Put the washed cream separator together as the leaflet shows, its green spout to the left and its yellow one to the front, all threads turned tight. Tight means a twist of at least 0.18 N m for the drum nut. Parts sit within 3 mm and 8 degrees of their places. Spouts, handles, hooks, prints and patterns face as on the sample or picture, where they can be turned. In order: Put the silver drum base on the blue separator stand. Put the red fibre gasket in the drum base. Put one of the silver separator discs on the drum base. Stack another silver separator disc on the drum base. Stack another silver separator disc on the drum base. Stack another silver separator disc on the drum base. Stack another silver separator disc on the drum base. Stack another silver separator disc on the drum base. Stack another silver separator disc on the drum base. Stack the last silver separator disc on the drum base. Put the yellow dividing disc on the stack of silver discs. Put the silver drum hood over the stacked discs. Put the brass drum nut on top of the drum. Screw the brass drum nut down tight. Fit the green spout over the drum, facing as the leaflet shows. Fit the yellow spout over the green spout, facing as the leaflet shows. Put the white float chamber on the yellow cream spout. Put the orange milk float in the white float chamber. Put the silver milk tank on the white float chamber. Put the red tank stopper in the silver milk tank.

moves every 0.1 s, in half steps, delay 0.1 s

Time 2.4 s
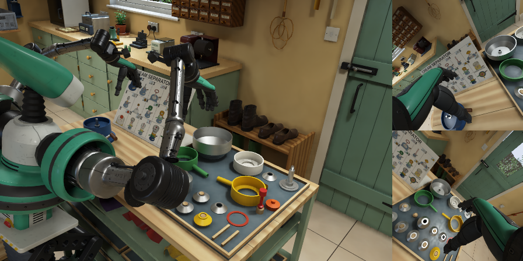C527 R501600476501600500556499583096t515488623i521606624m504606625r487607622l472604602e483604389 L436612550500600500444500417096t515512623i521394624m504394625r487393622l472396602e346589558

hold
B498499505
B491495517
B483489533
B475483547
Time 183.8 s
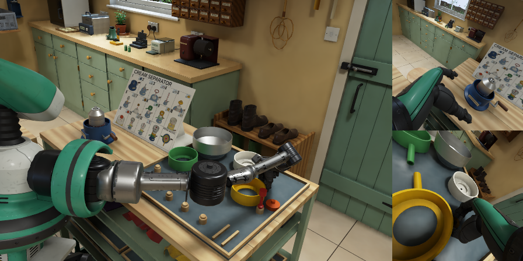C527 R571681496500600499487501599022t515526624i524565625m506561625r490540559l479540554e511628424 L345644567581558511514500401096t515512623i523394624m506394625r490460566l479461560e263639469

R480432505t501512497i499494499m500496498r500501498l500501498
R460426513500498500500t501510498i499495499r499501498
R435430524500496500500t501512497l500501499
R421442532500496500500t501513497i499493498m499495498r499502499l500501499
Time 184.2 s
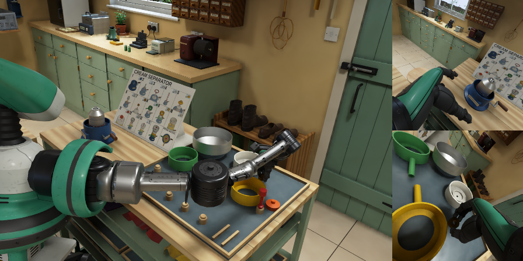C527 R567669498500600499486500599023t515526624i524565625m506562625r490541557l478541552e511626421 L345644567581558511514500401096t515512623i523394624m506394625r490460566l479461560e263639469

R413454535500496500500t501514496m499494498
R407462537500496500500
R405468537500496500500
R405472537500494502500i499492498
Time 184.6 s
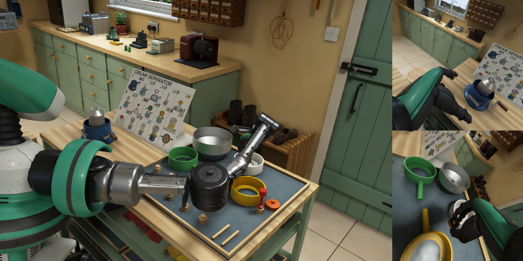C527 R546658507501600499483501598022t515527624i524565625m506562625r490543556l478542551e511624413 L345644567581558511514500401096t515512623i523394624m506394625r490460566l479461560e263639469

R405476537500494502500
R405476539500494502500
R405476539500494500500
R405474539502494500500
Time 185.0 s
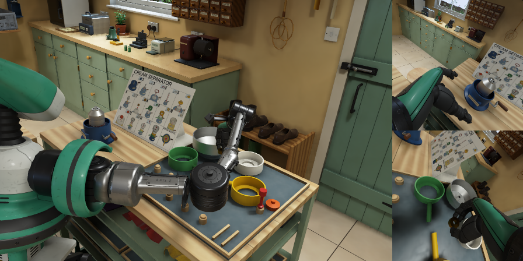C527 R526653515500600499479501598022t515527624i524565625m506562625r490543556l478542551e511624416 L345644567581558511514500401096t515512623i523394624m506394625r490460566l479461560e263639469

R405474537502494500500
R405474537500494502500
R405474537500494502500e501498542
R405476539e501490546
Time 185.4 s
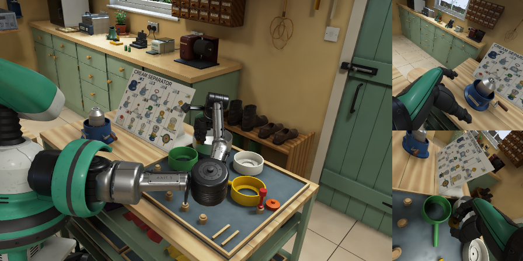C527 R505647524500600500474500597022t515527624i524565625m506562625r490543556l478542551e511624423 L345644567581558511514500401096t515512623i523394624m506394625r490460566l479461560e263639469

R405476539500496500500e496490550
R405474537500494500500e492496560
R405474537500494500500t500511498i499493498m500496498e490496560
R405476537502496500500t500508498i499494498m501497499
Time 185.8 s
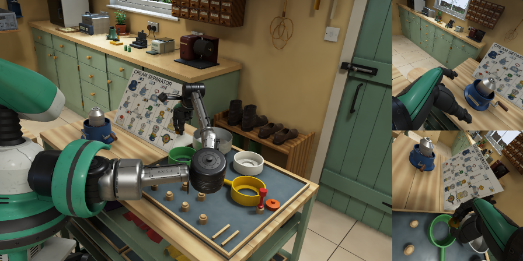C527 R487642531500600500471500596022t515527624i524565625m506562625r490543556l478542551e510623432 L345644567581558511514500401096t515512623i523394624m506394625r490460566l479461560e263639469

R405476537502496500500t500509498
R409476535t500511497i499493498m500496498
R419478534500498500500t501513497m500495498
R435482528t501514497
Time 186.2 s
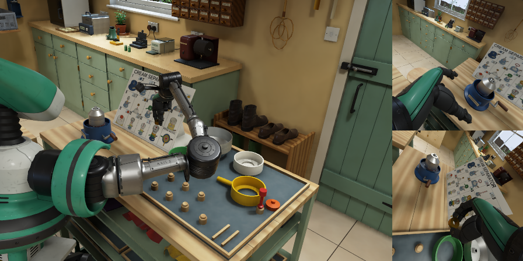C527 R465637541500600500469500595023t514526624i524565625m506562625r490543556l478542551e505621449 L345644567581558511514500401096t515512623i523394624m506394625r490460566l479461560e263639469

R455486517500498500500m500494498e485486530
R476492509
R490496504i499492498
hold
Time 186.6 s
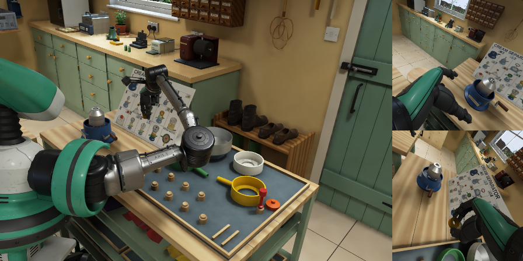C527 R456635544500600500468500595022t515526624i524565625m507562625r490543556l478542551e503619454 L345644567581558511514500401096t515512623i523394624m506394625r490460566l479461560e263639469

hold
L502500498
L504500498 B501501501
L508500496500502500500 B502502502
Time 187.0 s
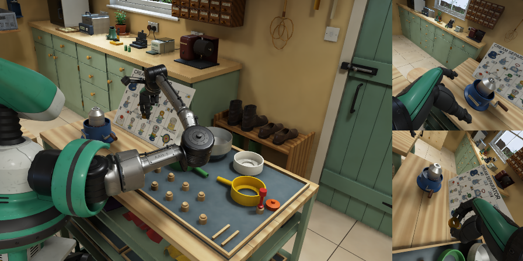C527 R456635544500600500468500595022t514526624i524565625m507562625r490543556l478542551e503619454 L345644567581558511514500401096t515512623i523394624m506394625r490460566l479461560e263639469

L510498496 B502503503
Rt502511497i498494498m499495498 L514500494500502500500 B503505504
Rt502509498m499497499 L518500491 B504506504
L522500491500502500500 B505506505
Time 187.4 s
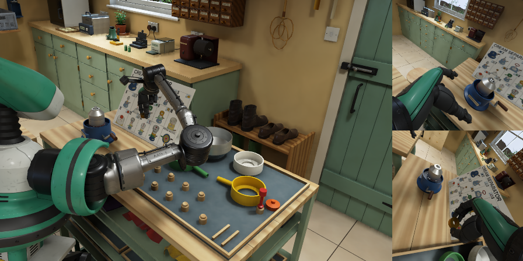C527 R453635546500600500467500594023t515526624i524565625m506562625r490543556l478542551e500619457 L345644567581558511514500401096t515512623i523394624m506394625r490460566l479461560e261640470

L526500491 B505507506
Ri499494499 L530498489500504500500 B506508508
L530498485 B507509508
L532500485500504500500 B508510509
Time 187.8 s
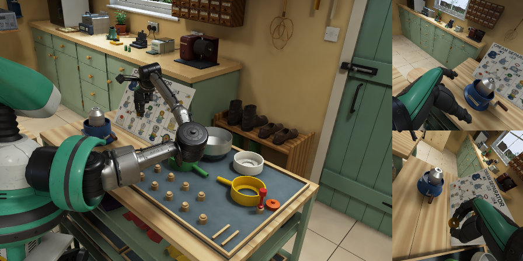C527 R449635550500600500465500594023t515526624i523565625m506562625r490543556l478542551e498619461 L346644567581558511514500401096t515512623i523394624m506394625r490460566l479461560e260642472

L536502485500504500500 B508511509
L538500485500504500500 B508512510
L541498483500504500500 B509512510
L543498481500504500500 B510513511
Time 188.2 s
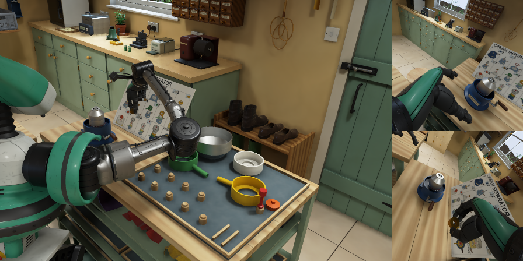C527 R441635556500600500463500593023t515526624i523565626m506562625r490543556l478542551e492619469 L345645567581558511514500401096t515512623i523394624m506394625r490460566l479461560e256644476

L547500481500504500500 B510513511
L547500481500506500500 B509513511
L545498479500506500500 B510513511
L547498479500504500500 B510514512
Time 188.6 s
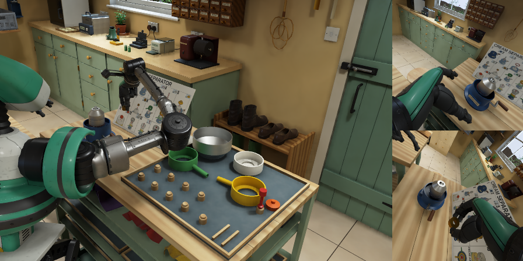C527 R431635563500600500460500591023t515526624i523565626m506562625r490543556l478542551e486619477 L345645567581558511514500401096t515512623i523394624m506394625r490460566l479461560e253648481

L547500481500504500500 B510514512
L545500481500504500500 B510514512
L547498479500504500500 B510513511
Rt500510498 L547498481500506500500 B510513511
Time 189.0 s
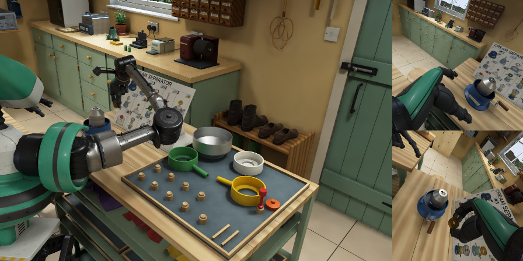C527 R421635570500600500456500590023t515526624i523565626m506562625r490543556l478542551e478619486 L344645567580558512514500401096t515512623i523394624m506394625r490460566l479461560e249651486

L545500481 B509513511
L543498481500504500500 B509513511
L541500481500504500500 B509512510
L539500483500504500500e515504520 B509511510
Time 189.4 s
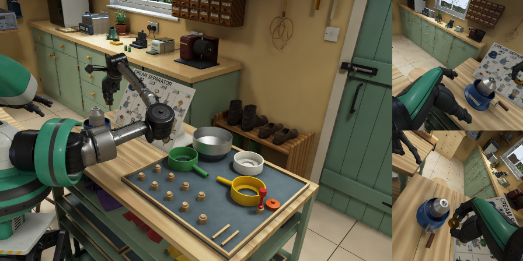C527 R410635577500600500453500588023t515526624i523565626m506562625r490543556l478542551e469619496 L344644567580558511514500401096t515512623i523394624m506394625r490460566l479461560e246655493

L536498487500504500500 B508510509
L534498487500504500500 B507510509
L532498485500504500500 B506509508
L526498487 B506508507
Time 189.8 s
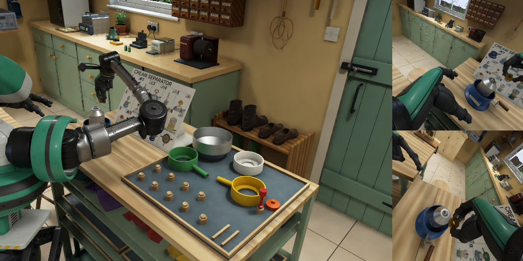C527 R403635581500600500451500587023t515526624i523565626m506562625r490543556l478542551e465619501 L344644567580558511514500401096t515512623i523394624m506394625r490460566l479461560e244656497

R500498498 L524498489500502500500 B506507506
L522500491500502500500 B505507505
L518502493500502500500 B504506504
L514498494 B503504504
